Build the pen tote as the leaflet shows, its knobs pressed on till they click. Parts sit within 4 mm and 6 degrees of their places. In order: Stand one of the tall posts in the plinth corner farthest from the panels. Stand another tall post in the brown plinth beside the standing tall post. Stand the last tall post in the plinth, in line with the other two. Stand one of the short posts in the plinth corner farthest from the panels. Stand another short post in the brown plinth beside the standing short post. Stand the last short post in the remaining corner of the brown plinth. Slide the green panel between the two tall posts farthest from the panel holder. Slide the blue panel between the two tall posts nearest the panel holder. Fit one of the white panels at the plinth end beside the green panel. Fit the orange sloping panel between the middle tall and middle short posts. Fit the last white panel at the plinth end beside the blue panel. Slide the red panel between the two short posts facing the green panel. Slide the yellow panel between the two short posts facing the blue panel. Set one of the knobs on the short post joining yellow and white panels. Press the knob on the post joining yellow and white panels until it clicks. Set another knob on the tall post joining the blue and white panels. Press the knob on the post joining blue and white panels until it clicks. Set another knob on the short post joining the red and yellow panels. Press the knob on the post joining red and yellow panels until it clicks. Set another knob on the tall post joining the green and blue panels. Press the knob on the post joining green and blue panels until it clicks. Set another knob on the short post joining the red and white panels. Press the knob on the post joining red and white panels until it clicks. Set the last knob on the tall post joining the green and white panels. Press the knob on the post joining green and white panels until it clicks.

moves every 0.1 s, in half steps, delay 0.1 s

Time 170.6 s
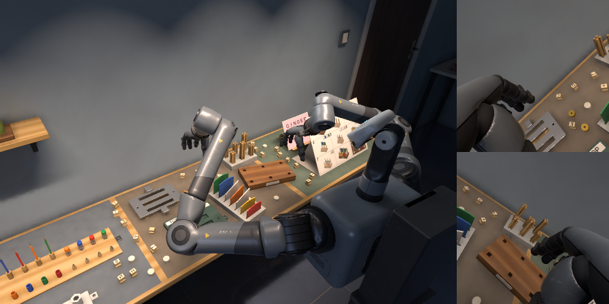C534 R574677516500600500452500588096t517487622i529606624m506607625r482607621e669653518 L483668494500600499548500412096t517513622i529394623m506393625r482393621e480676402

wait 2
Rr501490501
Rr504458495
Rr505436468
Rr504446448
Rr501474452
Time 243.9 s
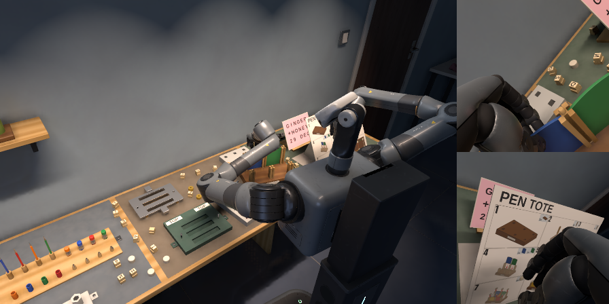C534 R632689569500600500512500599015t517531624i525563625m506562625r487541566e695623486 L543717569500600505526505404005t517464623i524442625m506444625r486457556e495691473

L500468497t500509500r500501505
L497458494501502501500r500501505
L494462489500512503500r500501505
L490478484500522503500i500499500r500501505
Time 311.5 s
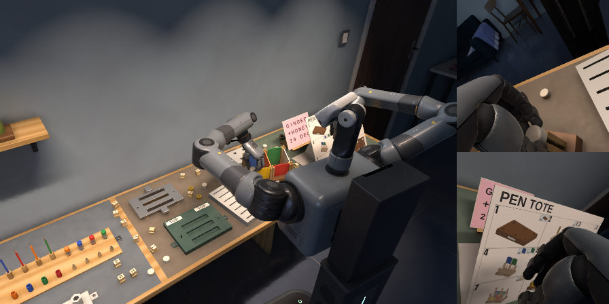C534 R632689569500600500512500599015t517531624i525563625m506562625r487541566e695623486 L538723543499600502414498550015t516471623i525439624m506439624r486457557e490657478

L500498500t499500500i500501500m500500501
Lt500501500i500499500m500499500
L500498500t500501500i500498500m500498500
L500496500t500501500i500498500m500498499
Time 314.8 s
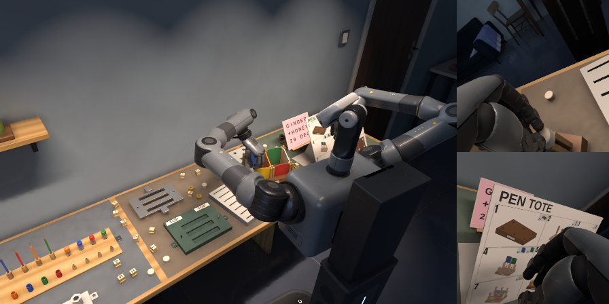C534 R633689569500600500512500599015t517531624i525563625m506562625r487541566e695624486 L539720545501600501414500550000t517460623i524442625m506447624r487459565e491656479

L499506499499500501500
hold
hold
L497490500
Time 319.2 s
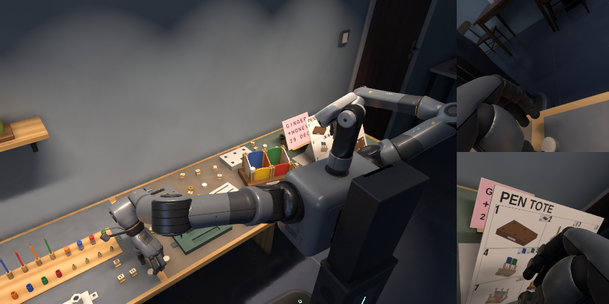C534 R632689569500600500512500599015t517531624i525563625m506562625r487541566e695624486 L444738423500600499414500551045t517484624i526423625m506423625r487459567e475640389

hold
L499510501t500496500i500503500m500503500
L497522503t500494500i500505500m500506500
L497532503
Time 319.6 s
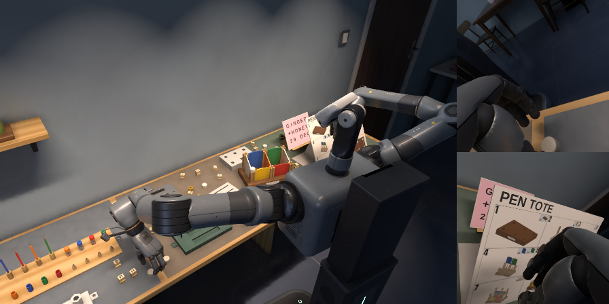C534 R632689569500600500512500599015t517531624i525563625m506562625r487541566e695624486 L444739423500600499414500551044t517483624i526423625m506423625r487459567e475640389

L497538503501502499500t500495500i500505500m500506500
L500534500t500496500i500505500m500506500
L500526500t500496500m500506500
Lt500496500i500505500m500506500
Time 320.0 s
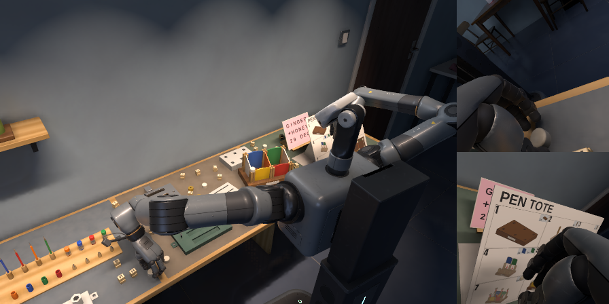C534 R632689569500600500512500599015t517531624i525563625m506562625r487541566e695624486 L443746424501600500415501552031t517477624i526429625m506431625r487459567e472643393

L500504500t500495500i500505500m500506500
Lt500495500m500506500
Lt500495500i500505500m500506500
L501502499t500499499i500505500m500501499
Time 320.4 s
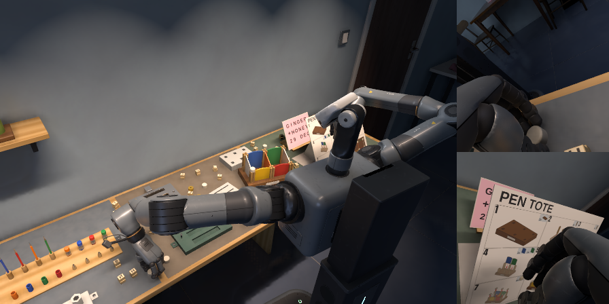C534 R632689569500600500512500599015t517531624i525563625m506562625r487541566e695624486 L443747424500600500414500552021t517474624i525435625m506438625r487459567e472644393

Li500505500m500500499
Lt500493498i500502499m500504498
Lt501482496i500505498m500509497r500500498
Lt503473492i499509496m500513495r500500497
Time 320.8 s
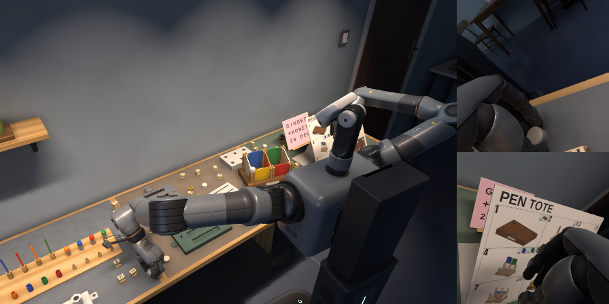C534 R632689569500600500512500599015t517531624i525563625m506562625r487541566e695624486 L443747424500600500414500552019t517474624i525439625m506439625r487459567e472644393

Lt503473491i499510496
L500500500t503473490i499512496m500513494r500500497
L500488500r500500497
L501472501t503474491
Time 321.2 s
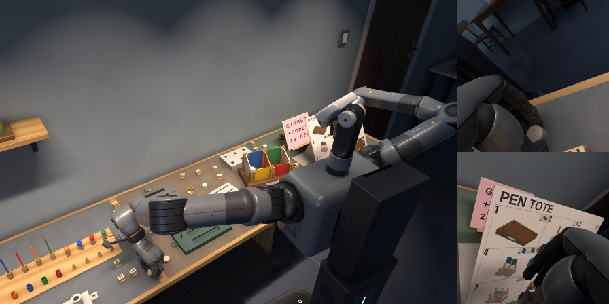C534 R632689569500600500512500599015t517531624i525563625m506562625r487541566e695624486 L443747424500600500414500552015t517471623i525438624m506440625r487459564e472644393

L510450513i499513495r500500497
L518436530500498500500
L534438554500494500500
L546452572499488499500i499513496r500499497
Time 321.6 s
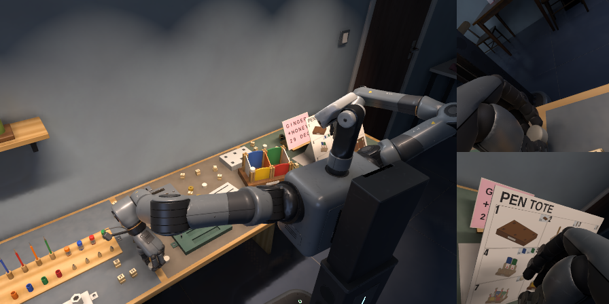C534 R632689569500600500512500599015t517531624i525563625m506562625r487541566e695624486 L445738427500600500414500551015t517471623i525438624m506440625r487459560e474640390

L552466586499484499500
L556474591500482500500
L556480591500482500500
L558480589501482499500r500499499
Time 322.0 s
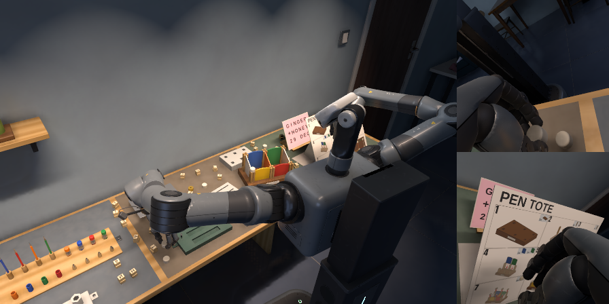C534 R632689569500600500512500599015t517531624i525563625m506562625r487541566e695624486 L456730444500600499409500542015t517471623i525438624m506440625r487458557e473640392

L558482592501482499500e484504535
L556482591500482500500
L558480592500482500500
L558482589501484499500
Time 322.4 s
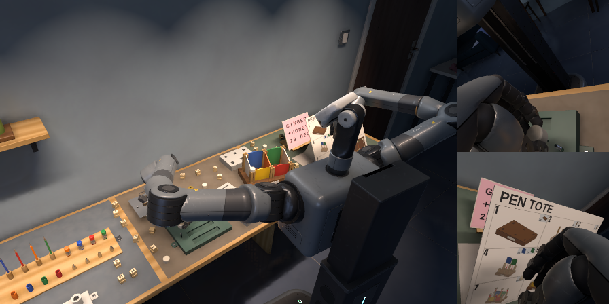C534 R632689569500600500512500599015t517531624i525563625m506562625r487541566e695624486 L468726464500600499404500530015t517471623i525438625m506440625r486457556e470642400

L558482589501484499500
L556480591503482500500
L558480592503482500500e490506558
L556482591501482499500e493504561
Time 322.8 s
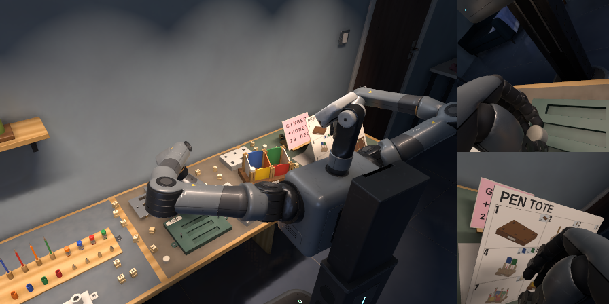C534 R632689569500600500512500599015t517531624i525563625m506562625r487541566e695624486 L480722483500600499402500517015t517471623i525438625m506440625r486457556e466644410

L556482591500482500500e494508565
L556482588500482500500e498504564
L556480591503482500500
L556480591503482500500
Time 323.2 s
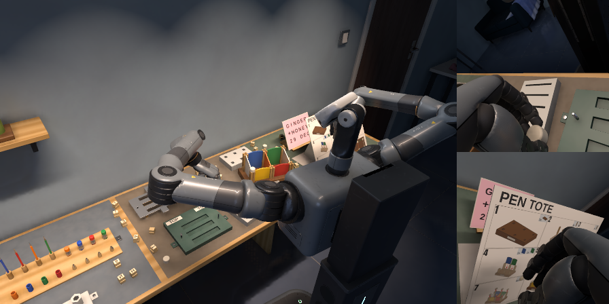C534 R632689569500600500512500599015t517531624i525563625m506562625r487541566e695624486 L492718503500600499400500504015t517471623i525438625m506440625r486457556e465645424

L556480591501482499500
L556482591500482500500
L556482591501482501500e518502572
L556482591503482500500e524496572
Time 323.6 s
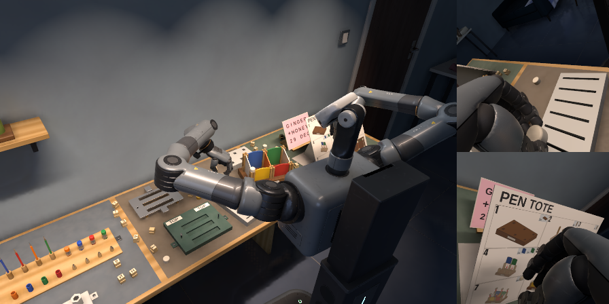C534 R632689569500600500512500599015t517531624i525563625m506562625r487541566e695624486 L504714522500600498400500491015t517471623i525438625m506440625r486457556e467647440

L556482591503482500500e529496575
L556482591501482501500e535498575
L556482591501482501500e541498575
L556484591503484500500e545500571
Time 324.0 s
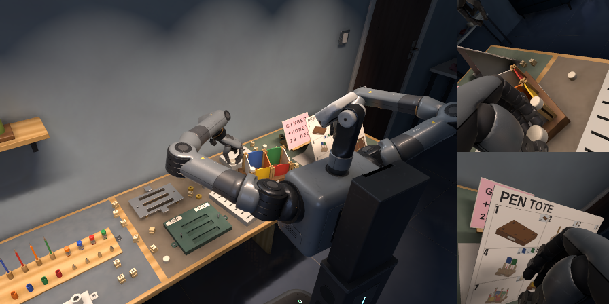C534 R632689569500600500512500599015t517531624i525563625m506562625r487541566e695624486 L517710542500600499402500478015t517471623i525438625m506440625r486457556e473646456

L553492588503486500500e551504571
L549502581503488500500e552508564
L534514557501492501500
L517520531
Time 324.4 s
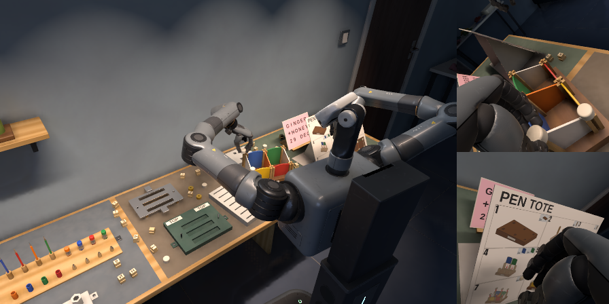C534 R632689569500600500512500599015t517531624i525563625m506562625r487541566e695624486 L529708561500600499405500468015t517471623i525438625m506440625r486457556e484647472

L504516513
hold
hold
hold
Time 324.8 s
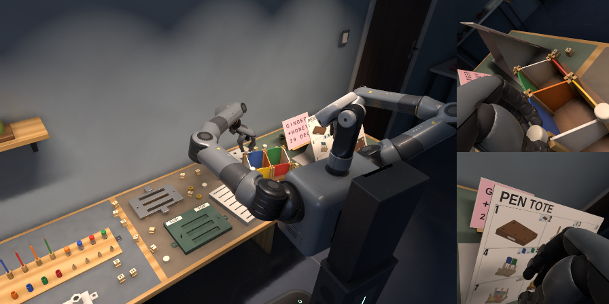C534 R632689569500600500512500599015t517531624i525563625m506562625r487541566e695624486 L531711565500600499406500466015t517471623i525438625m506440625r486457556e488649475

L500500500501500499500
L499504499
L497508500
L497512500
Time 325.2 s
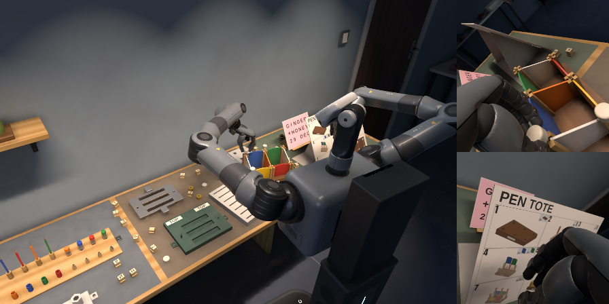C534 R632689569500600500512500599015t517531624i525563625m506562625r487541566e695624486 L531711565500600500406500466015t517471623i525438625m506440625r486457556e487650475

L500512500
L500512500
L500510500
L500506500
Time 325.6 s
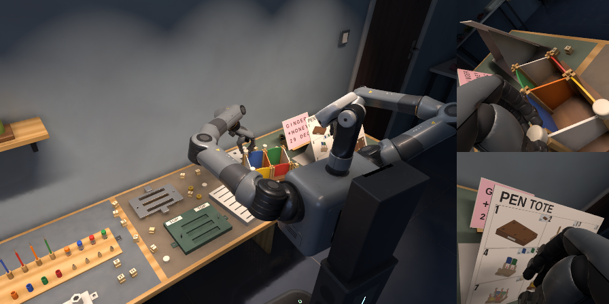C534 R632689569500600500512500599015t517531624i525563625m506562625r487541566e695624486 L531714565500600500406500466015t517471623i525438625m506440625r486457556e487651475

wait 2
Lt502483495i499509497m500508497
L500500500t500496499i500502499m500502499
L500498500t500501500i500499500m500499500
Lt500501500i500498500m500499500
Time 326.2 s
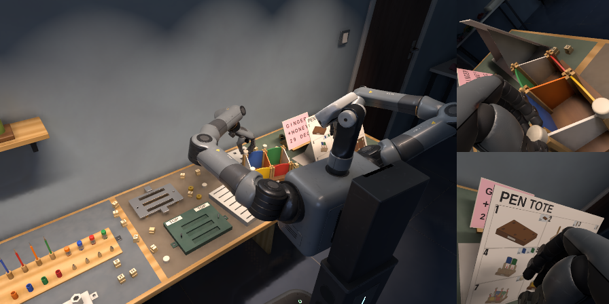C534 R632689569500600500512500599015t517531624i525563625m506562625r487541566e695624486 L531714565500600500406500466016t517471624i525438624m506440625r486457556e487651475

L500498500t500501500i500498500m500498500
L500496500t500502500i500497500m500498500
L500494500t500504499i500496500m500493499r500501502
L500490500t500503500r500502506
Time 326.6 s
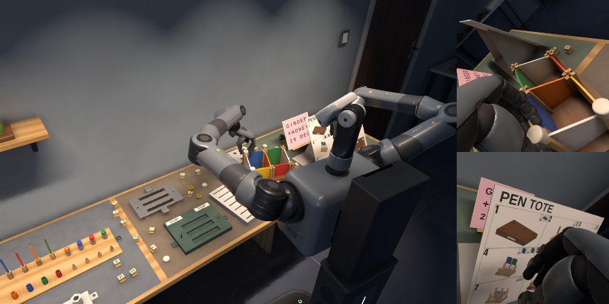C534 R632689569500600500512500599015t517531624i525563625m506562625r487541566e695624486 L531714565500600500406500466021t517474624i525435625m506437625r486457556e487651475

L499486499t500501500m500496500r500503507
L497482500t500499500r500502506
L496480501t500498500r500500505
L496482501
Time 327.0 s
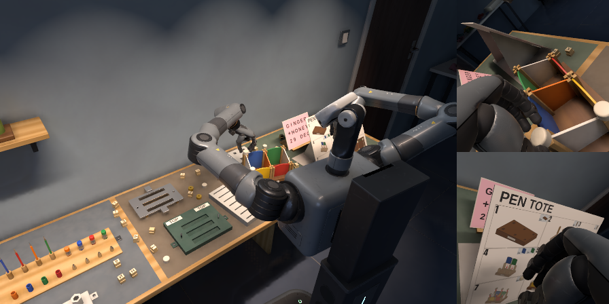C534 R632689569500600500512500599015t517531624i525563625m506562625r487541566e695624486 L531711565500600500406500466028t517476623i525432625m506432625r487460563e487650475

L497490500
L499496501r500500501
hold
hold
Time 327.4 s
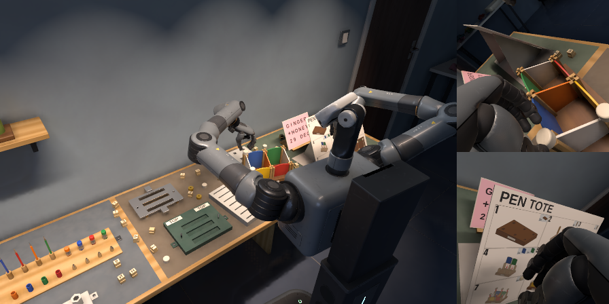C534 R632689569500600500512500599015t517531624i525563625m506562625r487541566e695624486 L530708565500600500406500466026t517475623i525432625m506432625r487460566e487649475

Lt500498500i500502500m500503500
Lt500496500i500505500m500505500
L501502499t500496500m500505500
Lt500496500i500505500m500506500
L499504499t500496500i500505500m500506500
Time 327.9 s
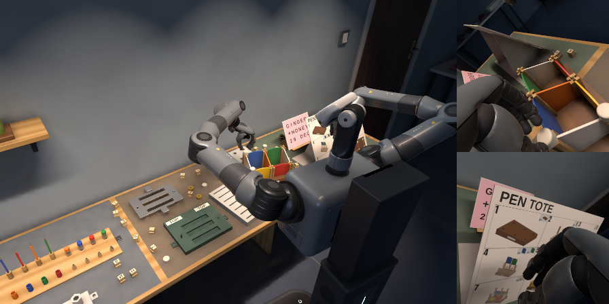C534 R632689569500600500512500599015t517531624i525563625m506562625r487541566e695624486 L530709565500600500406500466019t517472623i525436625m506436625r487460566e487649475

L499504499t500496500i500505500m500506500
L500506500t500496500i500505500m500506500
L500508500t500496500i500505500m500506500
L500512500t500496500i500505500m500506500e503498503
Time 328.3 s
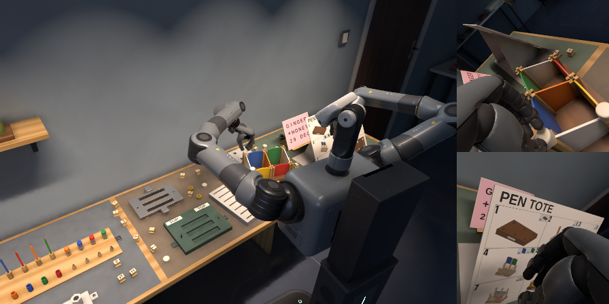C534 R632689569500600500512500599015t517531624i525563625m506562625r487541566e695624486 L530709565500600500406500466009t517467623i525441625m506443625r487460566e487650475

L500512500t500496500i499505500
L499514499t500496500i500500499
L499518499t500496500i500498500
L499524499t501494498i500504499m500504498r500500499
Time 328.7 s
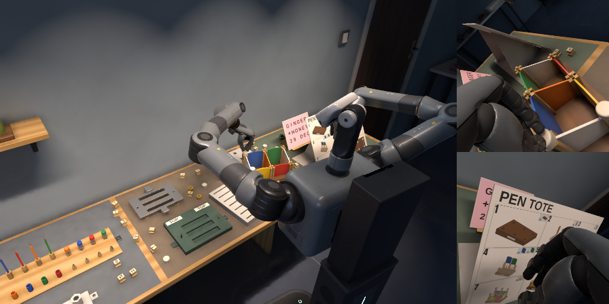C534 R633689569500600500512500599015t517531624i525563625m506562625r487541566e695624486 L530710565500600500406501466000t517464624i524446625m506448625r487460566e488649475

L499528499r500500498
L497532497
L497536497r500500498
L497502503500500500500
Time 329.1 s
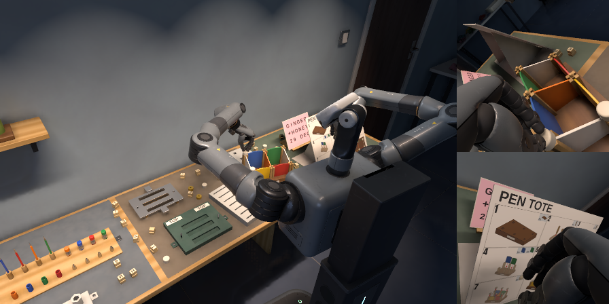C534 R633689569500600500512500599015t517531624i525563625m506562625r487541566e695624486 L531711566501600501406501466000t517463623i524446625m506450624r487460565e487650475

hold
hold
hold
Lr500499499
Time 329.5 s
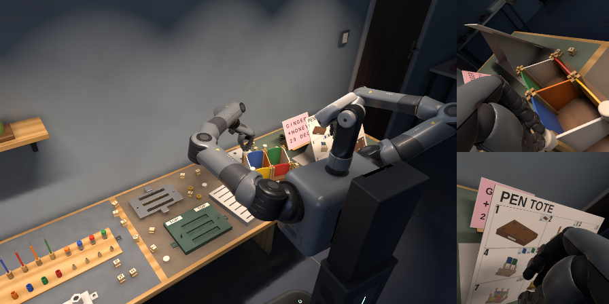C534 R632689569500600500512500599015t517531624i525563625m506562625r487541566e695624486 L530710566501600501406501466000t517461623i524447625m506452623r487460564e487650475

hold
hold
L499492501
L499478501
